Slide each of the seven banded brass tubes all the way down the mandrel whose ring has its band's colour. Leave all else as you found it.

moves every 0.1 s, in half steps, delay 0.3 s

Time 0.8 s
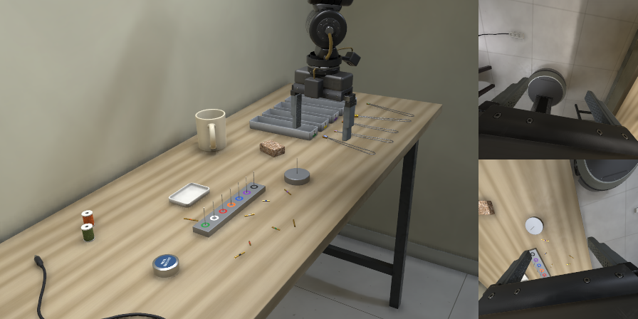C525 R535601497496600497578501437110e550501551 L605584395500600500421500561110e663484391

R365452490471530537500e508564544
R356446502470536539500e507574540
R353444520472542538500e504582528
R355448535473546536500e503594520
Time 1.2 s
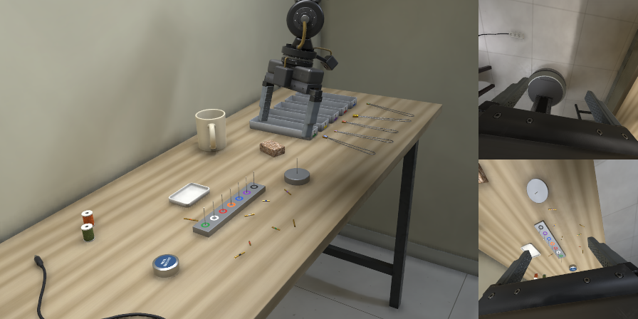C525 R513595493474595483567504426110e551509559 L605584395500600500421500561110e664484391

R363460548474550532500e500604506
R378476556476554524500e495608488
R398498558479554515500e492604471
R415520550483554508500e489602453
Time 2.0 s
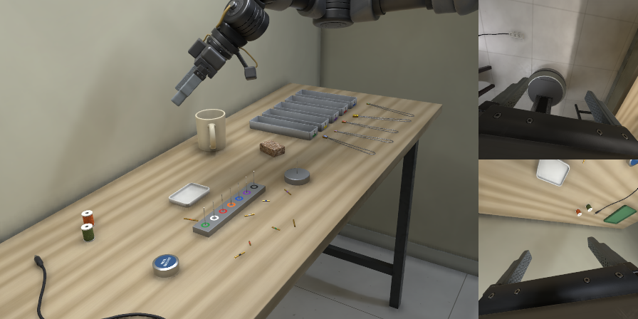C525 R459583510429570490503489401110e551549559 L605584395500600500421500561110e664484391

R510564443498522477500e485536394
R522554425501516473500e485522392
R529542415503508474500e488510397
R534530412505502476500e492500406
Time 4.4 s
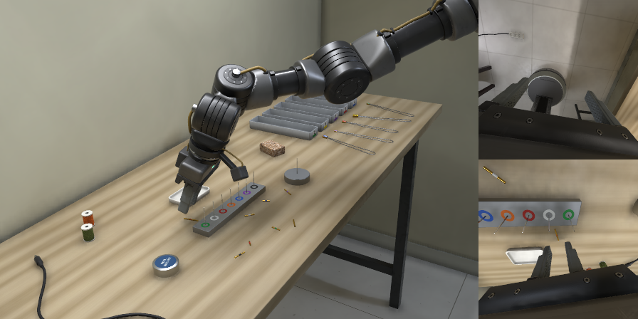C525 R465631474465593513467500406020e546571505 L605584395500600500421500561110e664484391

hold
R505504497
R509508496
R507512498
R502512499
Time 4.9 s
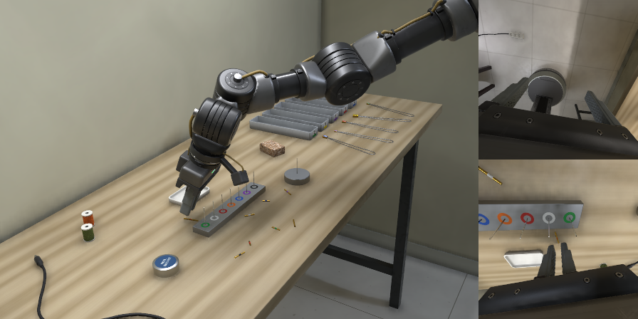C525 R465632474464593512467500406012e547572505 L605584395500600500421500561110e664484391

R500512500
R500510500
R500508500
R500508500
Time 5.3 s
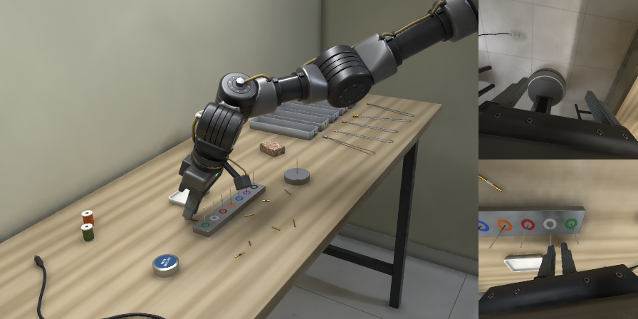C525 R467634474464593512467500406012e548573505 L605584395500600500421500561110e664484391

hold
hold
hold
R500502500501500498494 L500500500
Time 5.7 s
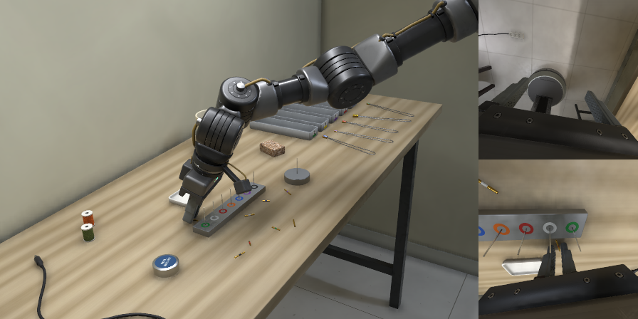C525 R466636474464593512467500406012e548574505 L605584395500600500421500561110e664484391

hold
R500502500500500500500
R500502500500500500497
hold
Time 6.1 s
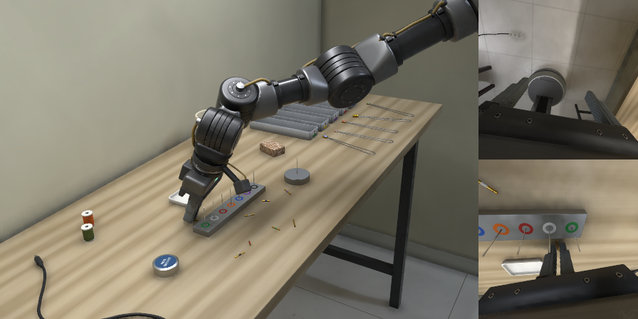C525 R466636474465593512467500406003e548573504 L605584395500600500421500561110e664484391

R501502502500500500504
hold
hold
R500502500
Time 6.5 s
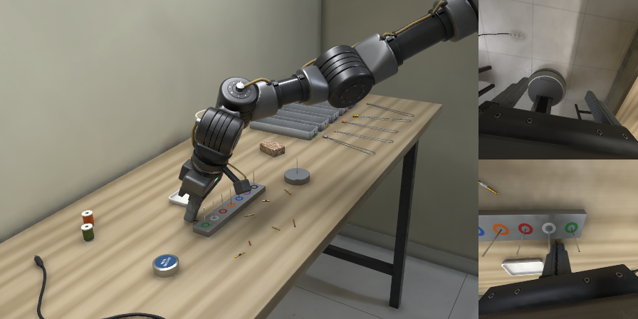C525 R466636474465593512467500406002e548573504 L605584395500600500421500561110e664484391

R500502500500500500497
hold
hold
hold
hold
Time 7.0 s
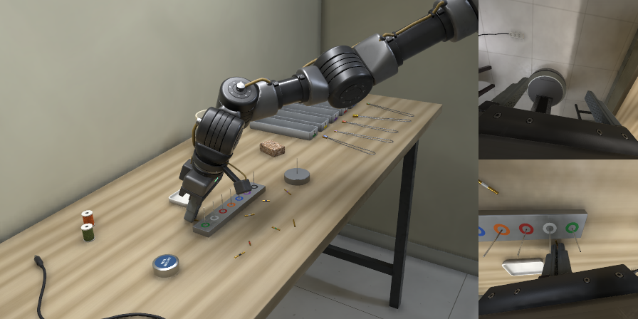C525 R467636474465593512467500406003e548574504 L605584395500600500421500561110e664484391

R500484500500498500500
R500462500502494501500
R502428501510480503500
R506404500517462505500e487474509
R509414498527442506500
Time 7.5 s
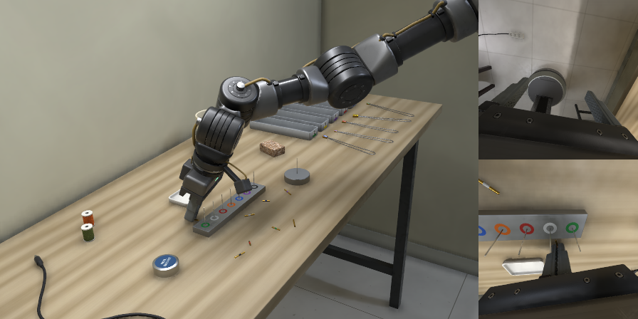C525 R467635474464593512468500405002e548574505 L605584395500600500421500561110e664484391

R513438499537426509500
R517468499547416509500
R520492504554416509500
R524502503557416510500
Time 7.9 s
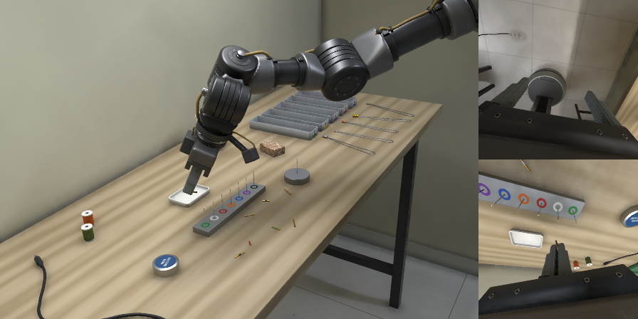C525 R468618474457590513495511401003e546570507 L605584395500600500421500561110e664484391

R529504506561418511500
R533504507566422511500
R533506509566426509500
R532506511571428508500
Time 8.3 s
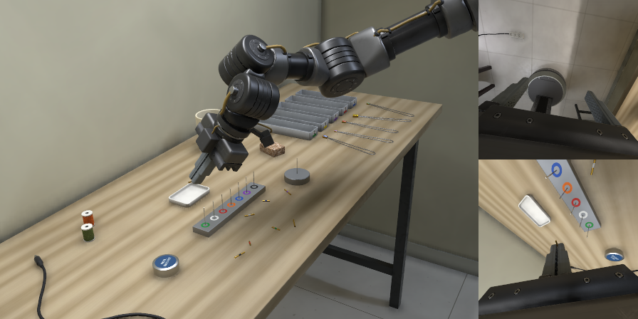C525 R472614474442580514549548428002e546571516 L605584395500600500421500561110e664484391

R532506513574432509500
R529506515576436510500
R529506517580440511500
R525506515585444510500
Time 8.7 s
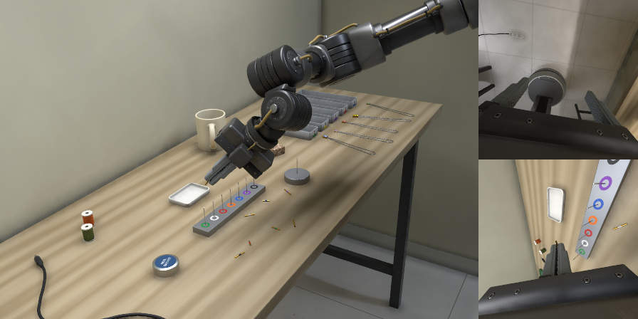C525 R479615476428568514568573498002e546570527 L605584395500600500421500561110e664484391

R519506514585448510500
R515504515583454509500
R513502512575460507500
R510502509559472506500e494488498
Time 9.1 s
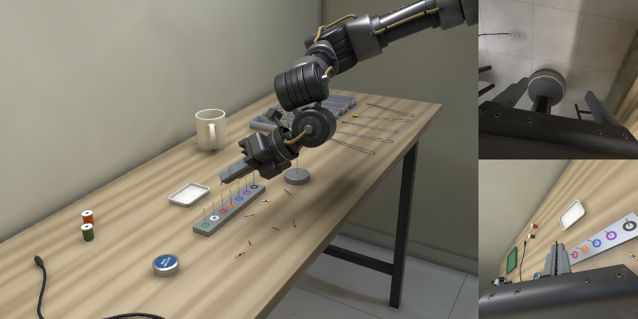C525 R485617479417553515548556568002e546566532 L605584395500600500421500561110e664484391

R504500507540482505500e499494504
R503502505522492502500
hold
R502504499
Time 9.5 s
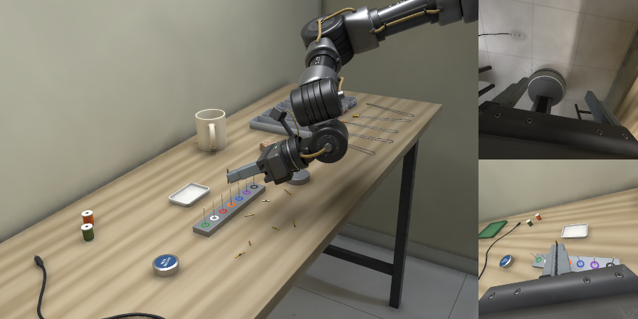C525 R488617481409540515520510597002e544561532 L605584395500600500421500561110e664484391

R501504498500500500500
R500504500
R500504500
hold
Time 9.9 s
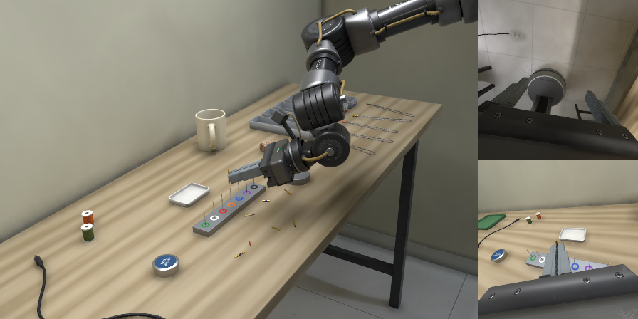C525 R488618482409537516517500599002e544562532 L605584395500600500421500561110e664484391

R500500500
hold
hold
hold
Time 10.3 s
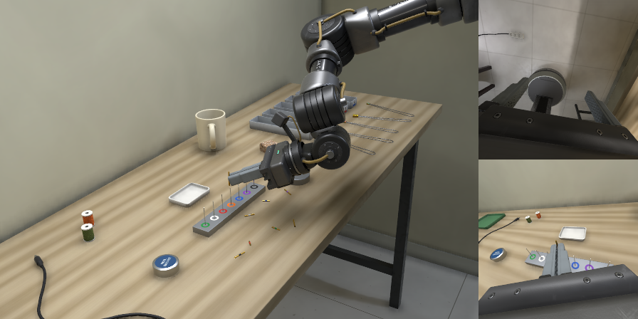C525 R488619482409537516517500599002e544562531 L605584395500600500421500561110e664484391

R502502499
R503506497
R501506498
R501504498
R500504500
R502504501
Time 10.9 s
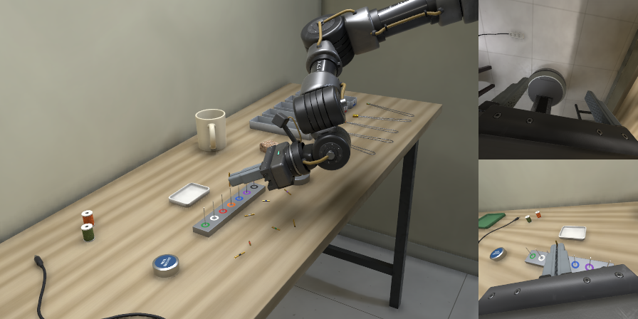C525 R488620482409538516517500599002e544562531 L605584395500600500421500561110e664484391

R500504500
R500506500
hold
hold
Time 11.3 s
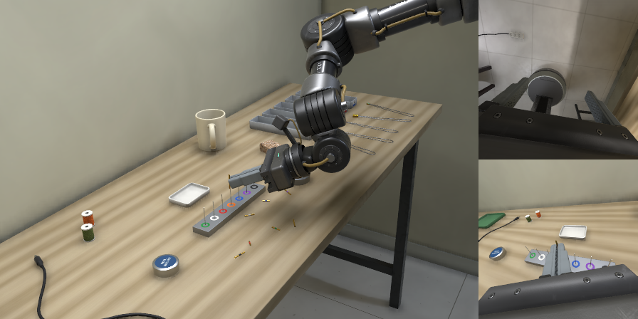C525 R488620482408537516517500599002e544561530 L605584395500600500421500561110e664484391

hold
R500508500
R500516500
R501522498500498500500
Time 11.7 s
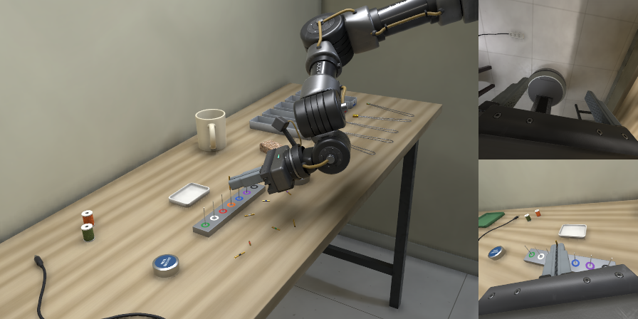C525 R488621482409538516517500599002e543561530 L605584395500600500421500561110e664484391

R502530501
R502530501
R500526500
R500518500
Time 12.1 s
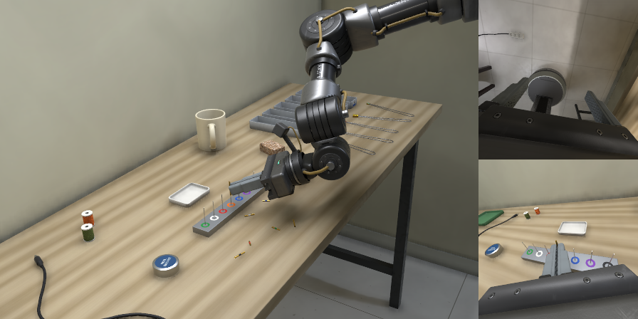C525 R488625482408537515516500599002e542559527 L605584395500600500421500561110e664484391

R500510500
hold
hold
hold
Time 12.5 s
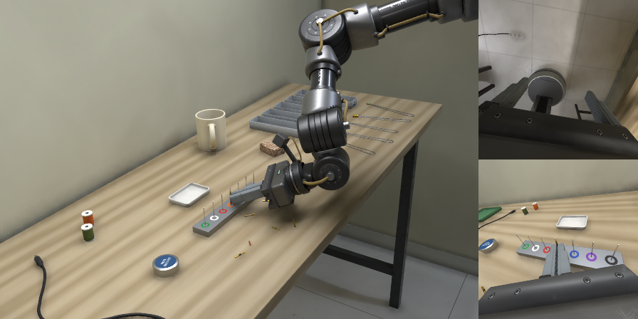C525 R488630482408537515516500599002e542558524 L605584395500600500421500561110e664484391

R500502500500500500510
hold
hold
hold
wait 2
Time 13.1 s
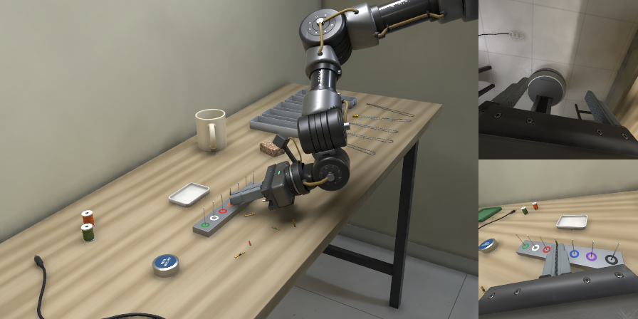C525 R488630482408537515516500599002e542558524 L605584395500600500421500561110e664484391

R504492499
R509482498
R511474497498502499500
R514466496497502497500
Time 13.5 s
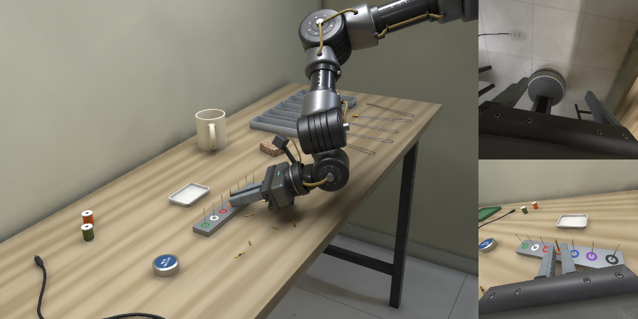C525 R488631482408537515516500599012e542558523 L605584395500600500421500561110e664484391

R516462494495500496500
R517464492489502495500
R514470487481504488500
R511476482474506482500
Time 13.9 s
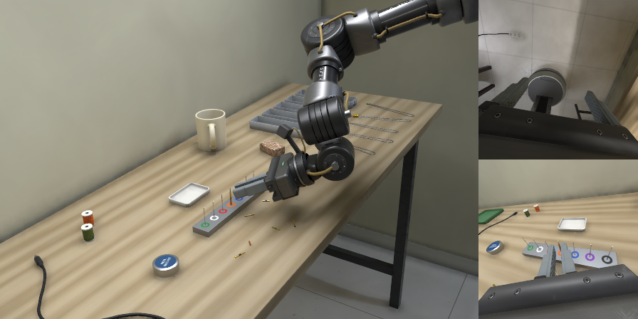C525 R491624481409539515517502599012e544562529 L605584395500600500421500561110e664484391

R508480479471508479500e533560501
R506488481471510479500e534564485
R504492478471512479500e545582475
R504496478473512480500e564602460
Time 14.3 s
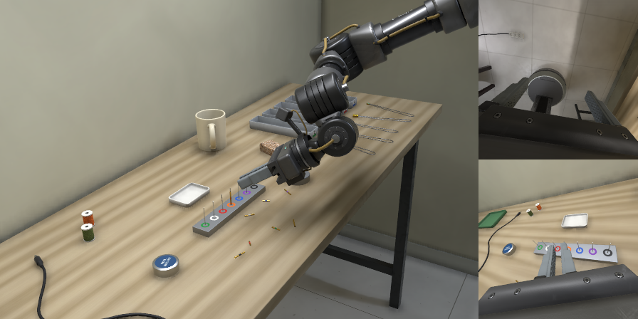C525 R494619478415551510521515597012e550573535 L605584395500600500421500561110e664484391

R503496482473512480500e574604438
R503494482473514480500e581598399
R505494476471516477500e580576361
R506496471470518473500e564542352
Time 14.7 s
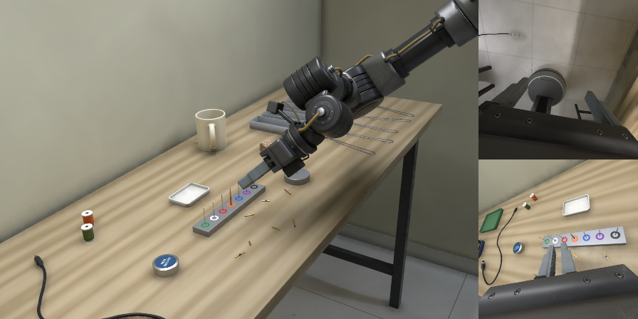C525 R495618473425566504532531589012e560590529 L605584395500600500421500561110e663484391

R507494467469520470500e546512363
R508492459465528463500e528484368
R509492448458536450500e504458372
R508498444456538444500
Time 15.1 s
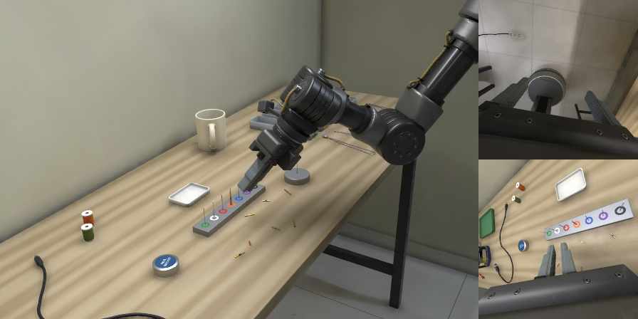C525 R496617468440580495550542576012e576607502 L605584395500600500421500561110e663484391

R505506445459540440500
R503524453466542438500
R502542465473538440500
R500550477480530453500
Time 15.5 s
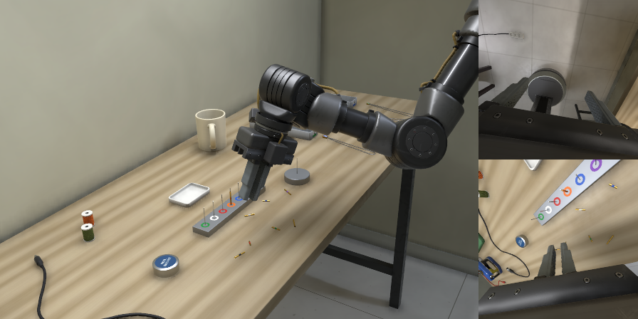C525 R498618457470593479581536546012e578599476 L605584395500600500421500561110e664484391

R501552484487522467500
R500540492495512482500
R501526498
R500512500
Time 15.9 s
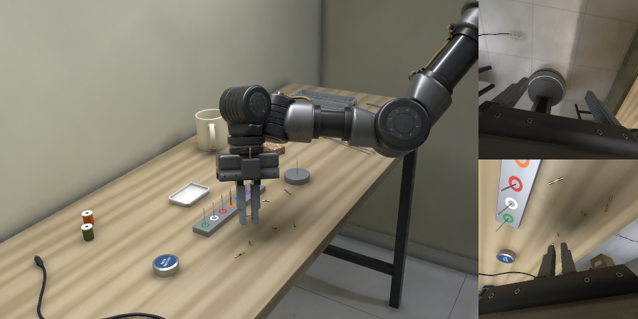C525 R498628450502594465598505518012e570591474 L605584395500600500421500561110e664484391

R500504500499500502500
hold
hold
R499506498500496500500
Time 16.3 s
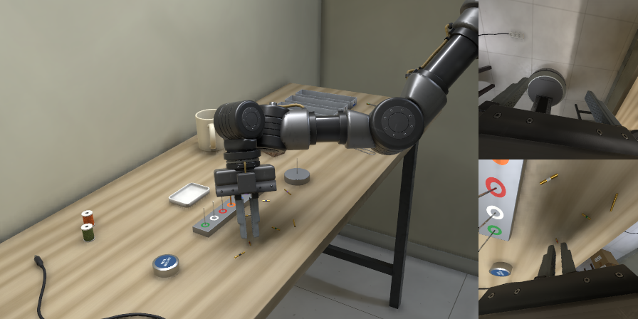C525 R498633450505593463599500514012e568591477 L605584395500600500421500561110e664484391

R499514496500492500500
R501514498
R500512500
R500510500
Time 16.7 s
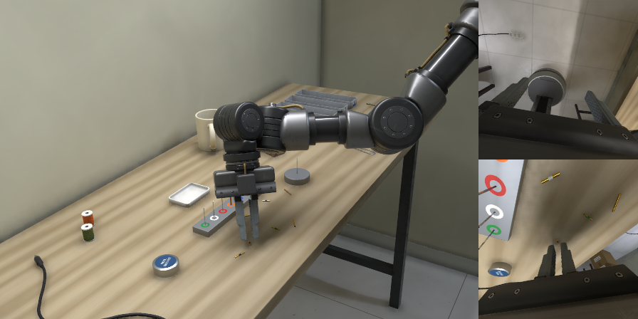C525 R498634449506593463599500516012e568591478 L605584395500600500421500561110e664484391

R502506501
hold
hold
R500502500500500500494
